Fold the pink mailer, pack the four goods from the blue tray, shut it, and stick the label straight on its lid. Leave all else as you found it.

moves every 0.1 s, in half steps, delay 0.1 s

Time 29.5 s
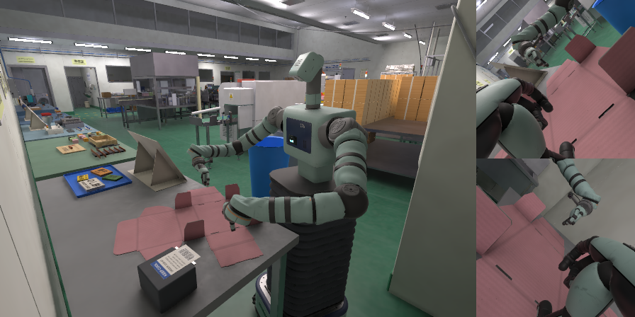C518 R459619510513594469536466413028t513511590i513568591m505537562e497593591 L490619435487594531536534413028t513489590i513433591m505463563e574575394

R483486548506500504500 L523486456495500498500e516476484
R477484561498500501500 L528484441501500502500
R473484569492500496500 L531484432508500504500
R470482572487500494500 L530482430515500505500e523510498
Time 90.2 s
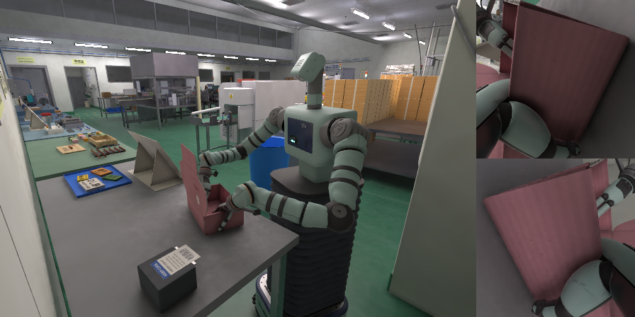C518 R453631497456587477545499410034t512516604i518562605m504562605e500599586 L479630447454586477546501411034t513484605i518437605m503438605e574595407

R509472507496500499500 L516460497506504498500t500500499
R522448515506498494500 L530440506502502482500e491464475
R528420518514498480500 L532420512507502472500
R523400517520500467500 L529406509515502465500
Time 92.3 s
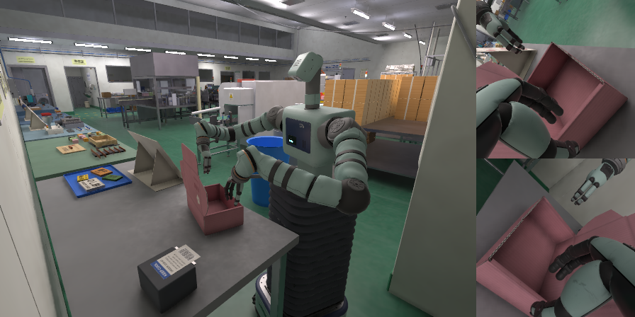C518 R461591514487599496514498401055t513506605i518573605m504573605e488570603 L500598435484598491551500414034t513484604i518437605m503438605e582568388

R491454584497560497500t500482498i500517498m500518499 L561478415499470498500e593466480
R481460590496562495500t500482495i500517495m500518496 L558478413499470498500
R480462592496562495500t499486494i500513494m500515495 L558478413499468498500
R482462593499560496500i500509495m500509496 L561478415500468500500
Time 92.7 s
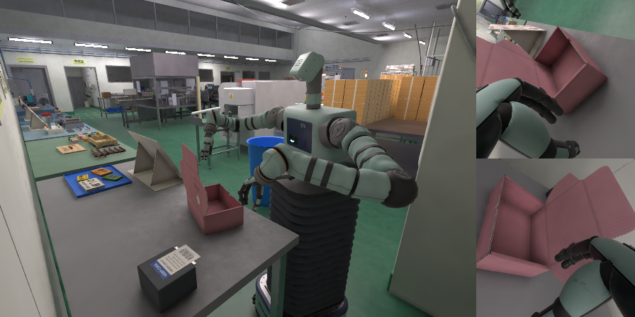C518 R459583531488599498473495404081t513487602i518592602m504593603e498558621 L512594418487598488567500426034t513484604i518437605m503438605e604557385

R484460593499560496500t500495497e553434560 L562478412500468500500
R487460594497562497500m500501499e559426551 L562478412499468498500
R488462591499562496500 L561478415499470498500
R493466589499560496500e565408532 L555478421499472498500e558476520
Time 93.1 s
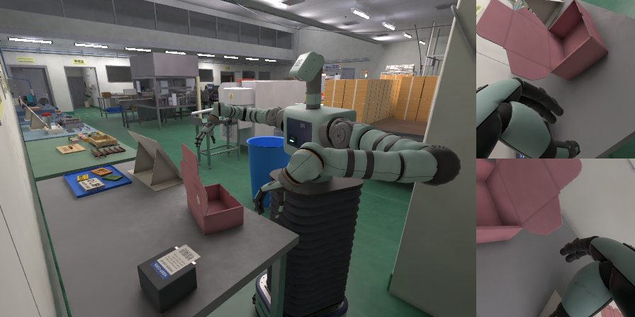C518 R455575552491600501432494427081t512480598i518599598m504599600e512541634 L525589399490598486583501444034t513484604i518437605m503438605e622542388

R502468582499560496500e558446526 L534486452497482499500e531504510
R507468578499562496500e542500521 L513494483e511500500
R508470582499562498500
R507470585499562498500
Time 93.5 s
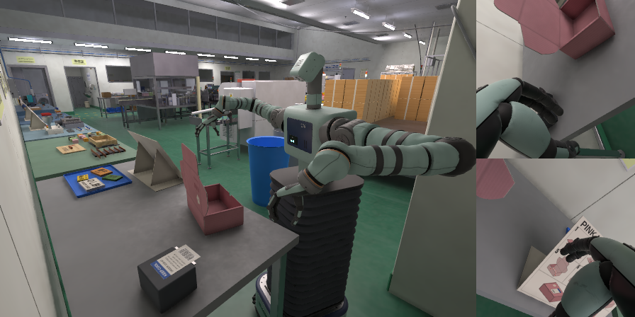C518 R456567572494600502404495472081t513480598i518599598m504599600e522538639 L531587390492598484588500453034t513484604i518437605m503438605e626543389

R509470586499562496500
R510468583499562496500 L503498501500500500500
R510468583501564496500
R510470583500564494500
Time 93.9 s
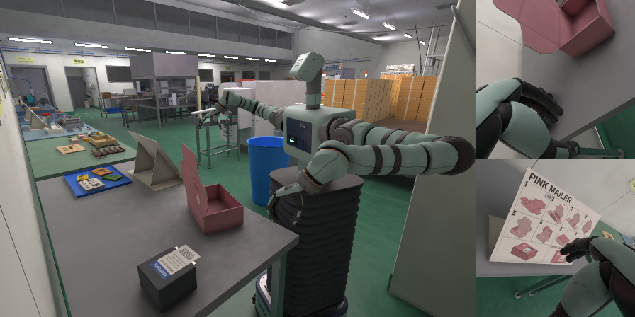C518 R458561588497600501401497513081t513480598i518599598m504599600e527539641 L531587390492598484588500453034t513484604i518437605m503438605e626543389

R510470583499562496500
R510472577499558496500
R507482549501536496500 L503496501
R503492520
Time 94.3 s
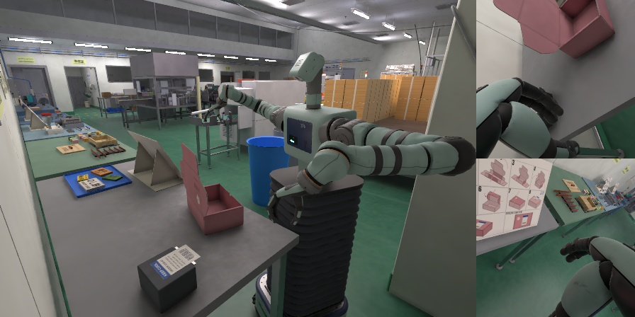C518 R460555605500600499416500555081t513480598i518599598m504599600e529536642 L531587390492598484588500453034t513484604i518437605m503438605e626543389

R502498506502502499500
hold
hold
hold
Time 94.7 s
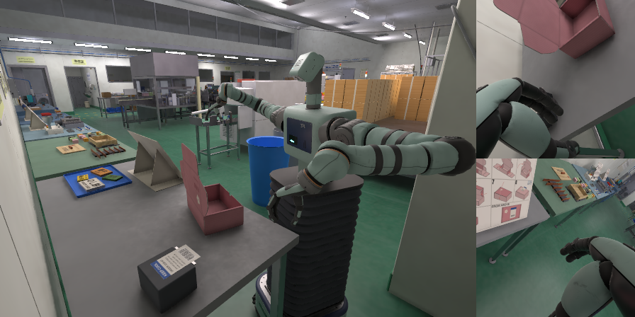C518 R460555605500600500417500556081t513480598i518599598m504599600e529536642 L531588390492598484588500453034t513484604i518437605m503438605e626543390

R503496503 L503496501
R504496505 L503494501
hold
hold
hold
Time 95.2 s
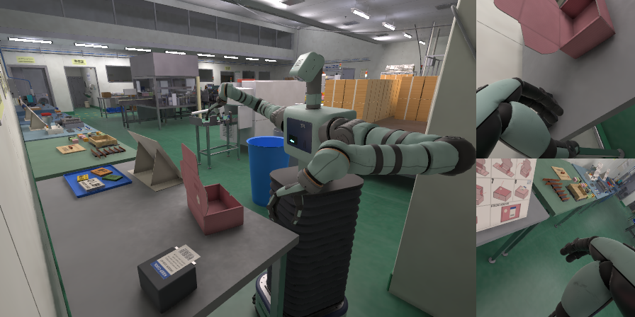C518 R460555606500600500417500556081t513480598i518599598m504599600e530536642 L531587390492598484588500453034t513484604i518437605m503438605e626543390

hold
B499496503
B498492506
B496488508
B495485511
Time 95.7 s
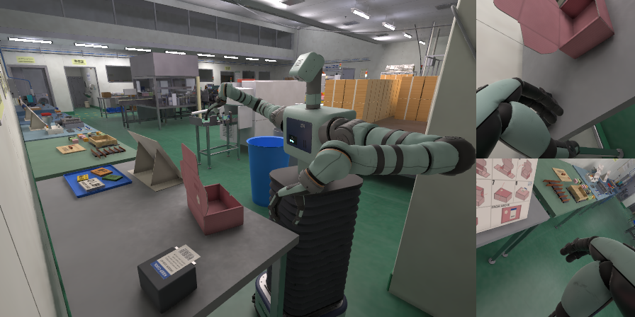C518 R458555606500600500416500554081t513480598i518599598m504599600e527536645 L533587392492598485589500455034t513484604i518437605m503438605e628543394

R503500508 B494481514
B493476517
B492472520
B491469523
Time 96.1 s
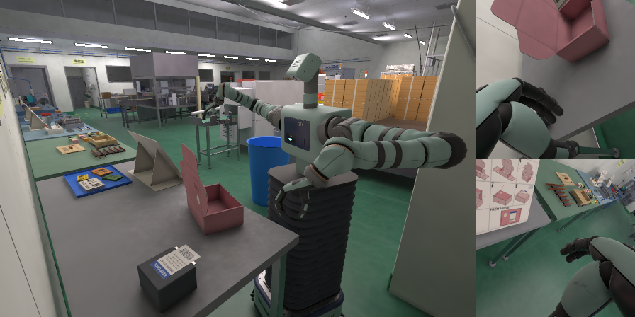C518 R453555610500600500413500550081t513480598i518599598m504599600e520536652 L538587400493598484591500459034t513484604i518437605m503438605e633543407

B490466525
B489462527
B488459530
B488456533
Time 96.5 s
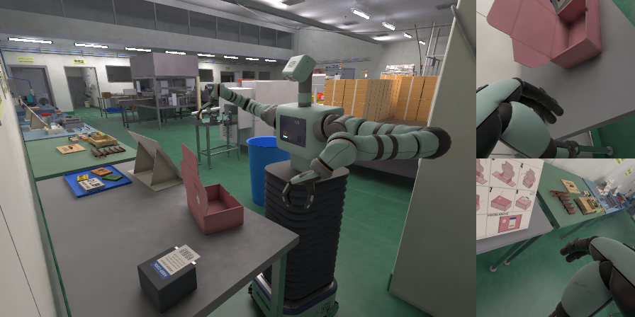C518 R442555617500600500409500541081t513480598i518599598m504599600e507536663 L548587416494598483595500469034t513484604i518437605m503438605e641543428

B487452535
B486449537
B485446539
B485444540
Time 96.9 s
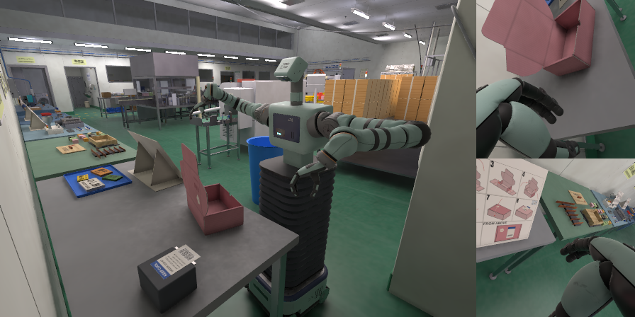C518 R428555623500600500405500530081t513480598i518599598m504599600e487536676 L557587436496598483598500480034t513484604i518437605m503438605e648543458

B484442542
B483439544
B483437546
B483436547
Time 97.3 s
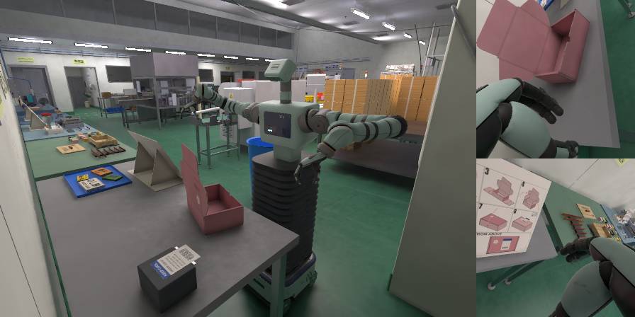C518 R411555629500600500401500516081t513480598i518599598m504599600e463536689 L565587461499598482600500494034t513484604i518437605m503438605e651543495

B483434548
B482432548
B481431549
B482430551
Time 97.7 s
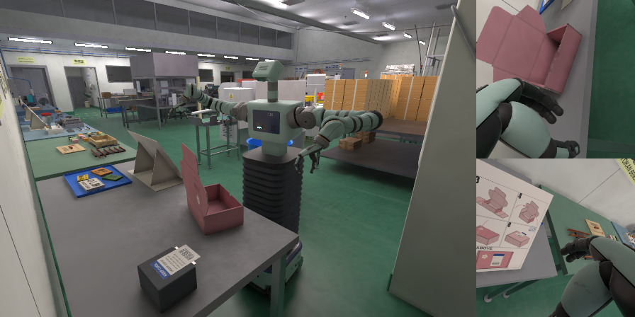C518 R394555632500600500400500503081t513480598i518599598m504599600e434536700 L568587486501598482600500507034t513484604i518437605m503438605e649543536

B482429552
B481429551
B481429551
B481428552
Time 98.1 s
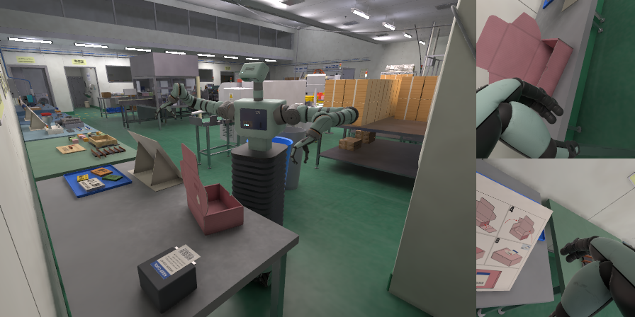C518 R373555632500600500401500487081t513480598i518599598m504599600e401536705 L568587516504598483597500523034t513484604i518437605m503438605e640543578

B482429552
B482429551
B481430550
B481431550
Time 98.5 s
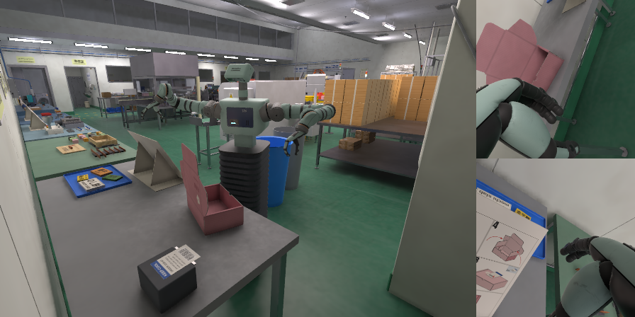C518 R352555629500600500404500472081t513480598i518599598m504599600e369536706 L563587546507598484592500538034t513484604i518437605m503438605e625543619

B482432550
B483433548
B483435547
B483437546
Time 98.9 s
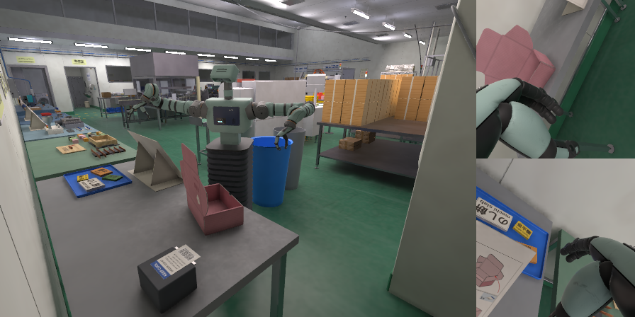C518 R331555623500600500410500456081t513480598i518599598m504599600e338536702 L553587576509598485585500553034t513484604i518437605m503438605e604543654

B484438545
B484440543
B484443541
B485446539
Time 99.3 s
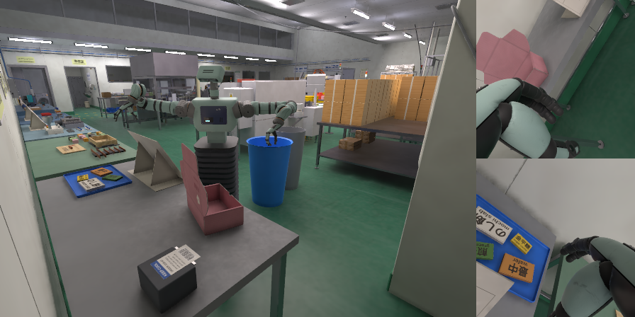C518 R315555615500600500417500444081t513480598i518599598m504599600e311536694 L542587598511598486577500564034t513484604i518437605m503438605e582543683

B486449537
B487451535
B487454533
B488458531
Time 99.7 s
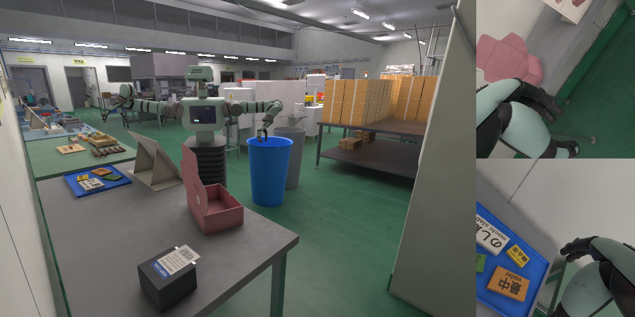C518 R304555607500600500423500436081t513480598i518599598m504599600e291536685 L531587615513598488570500572034t513484604i518437605m503438605e560543704

B489461529
B490464526
B491468523
B492472521
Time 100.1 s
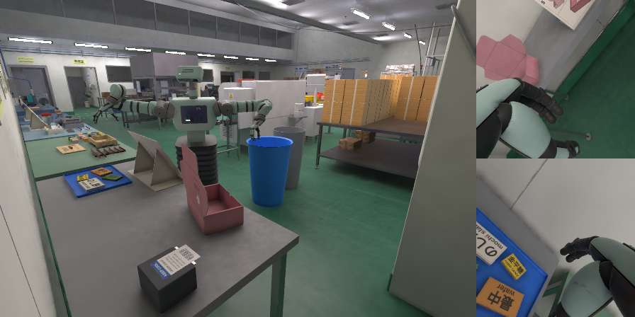C518 R296555601500600500429500430081t513480598i518599598m504599600e276536677 L521587626514598489564500577034t513484604i518437605m503438605e543543718

B492475518
B493479515
B495483513
B497487510
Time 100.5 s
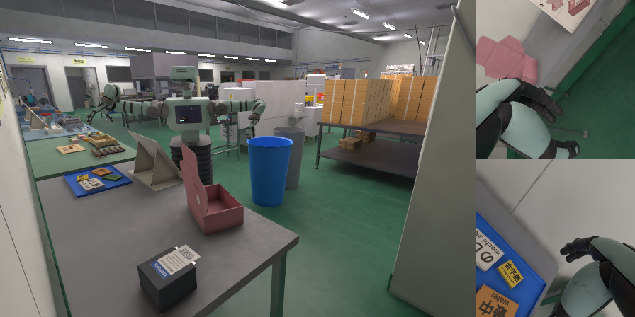C518 R292555597500600500432500427081t513480598i518599598m504599600e267536672 L516587632514598489560500580034t513484604i518437605m503438605e532543726

B497491506
B498495503
hold
hold
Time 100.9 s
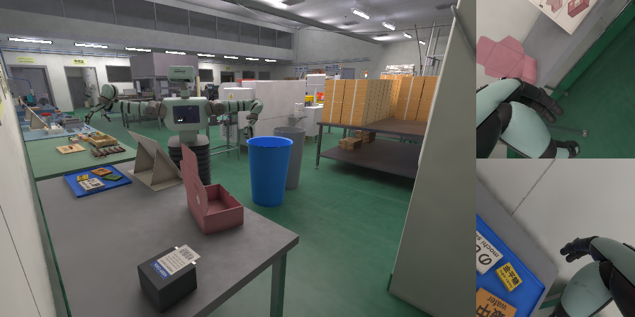C518 R290555596500600500433500426081t513480598i518599598m504599600e265536670 L514587634514598490559500580034t513484604i518437605m503438605e529543728

hold
hold
hold
hold
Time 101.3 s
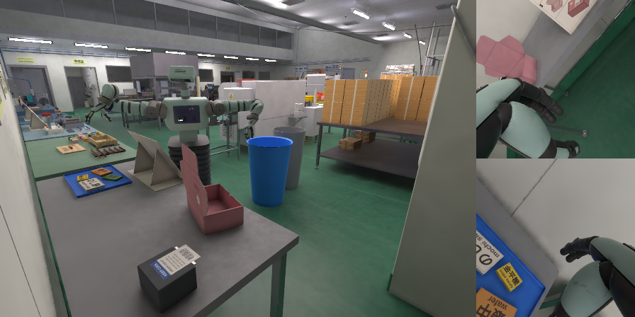C518 R291555596500600500433500426081t513480598i518599598m504599600e265536670 L515587634514598490559500580034t513484604i518437605m503438605e529543728

R500532475
R503566448
R504578439498500501500
R503578437
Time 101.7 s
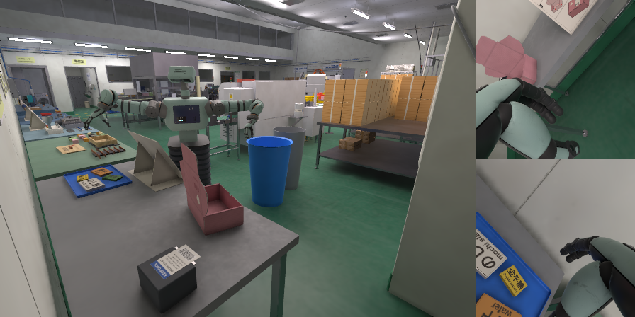C518 R291570585500600501432500426081t513480598i518599598m504599600e267533666 L515587634514598490559500580034t513484604i518437605m503438605e530543728

R503578437
R500576441496500501500
R498574441e581400429
R500574441496498499500
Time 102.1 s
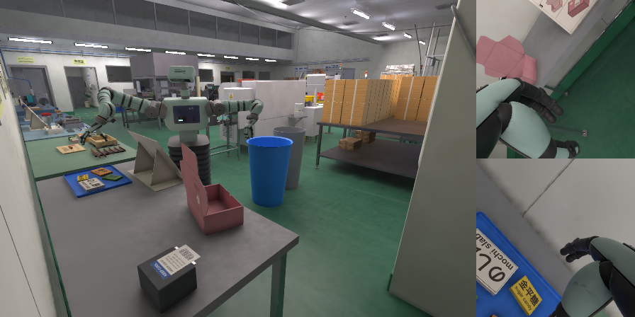C518 R291585573498600500432499427081t513480598i518599598m503599600e280512653 L515587634514598490559500580034t513484604i518437605m503438605e529543728

R504576439496498499500
R503574442
R500568447
R502558457
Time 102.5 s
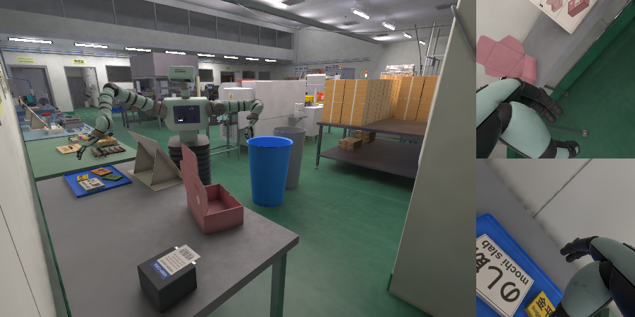C518 R292602559498600500432499426081t513480598i518599598m503599600e296512635 L515587633514598490559500580034t513484604i518437605m503438605e529543728

R502532476
R500508494
hold
hold
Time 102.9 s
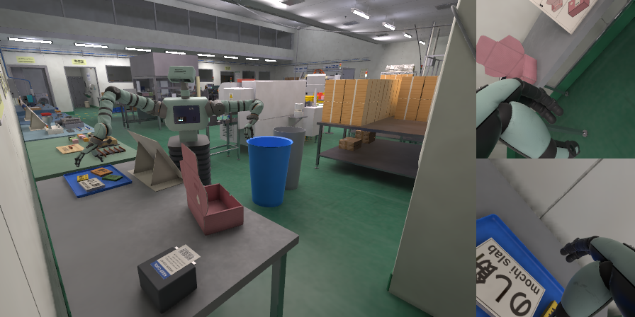C518 R292606556499600499433498426081t513480598i518599598m503599600e299515631 L515587634514598490559500580034t513484604i518437605m503438605e529543728

R499498503498500501500
R492490501
R477472500496504501500
R453448504491508505500e470488528
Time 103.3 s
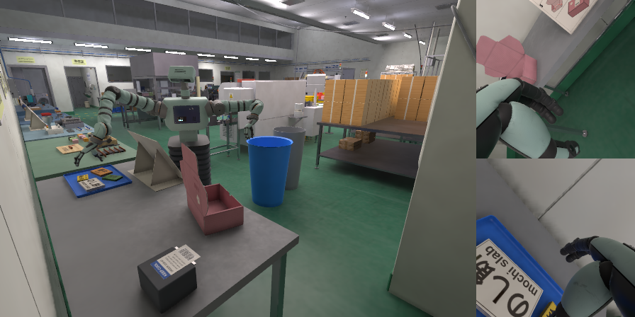C518 R290604556498600497432496427081t513480598i518599598m503599600e298514633 L515587633514598490560500580034t513484604i518437605m503438605e529543728

R429426510490510508500e451486547
R412416521487514507500e439490562
R403418532487518505500e431502573
R401430544491518503500
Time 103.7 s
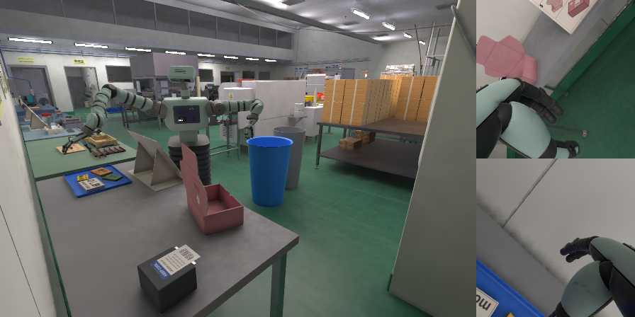C518 R269585561492599488424486437081t513480598i518599598m504599600e284513647 L515587634514598490560500580034t513484604i518437605m503438605e529543728

R407454554494518500500
R425482556497516497500
R447510548500512494500e442598559
R477534536504506494500e458618536
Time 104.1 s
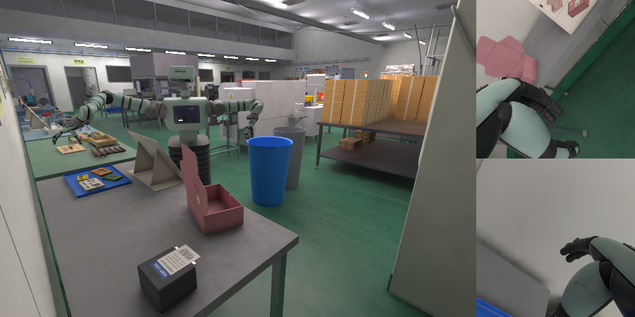C518 R254583572495599487417488445081t513480598i518599598m504599600e269529663 L515587634514598490560500580034t513484604i518437605m503438605e529543728

R512550515509500495500e477630508
R543554495511494496500e499630485
R569550478511488496500e518622462
R588538467509482497500e533612450
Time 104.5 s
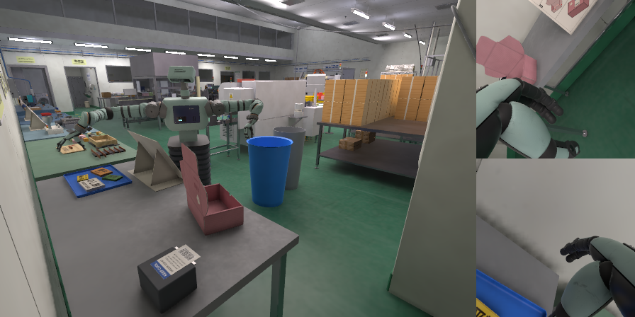C518 R265595569499600495421496439081t513480598i518599598m504599600e268557661 L514587634514598490559500580034t513484604i518437605m503438605e529542728

R597524461506480500500e544594444
R595510462504480501500e548572443
R584498468503482501500e546552450
R566494477503486501500e537536461
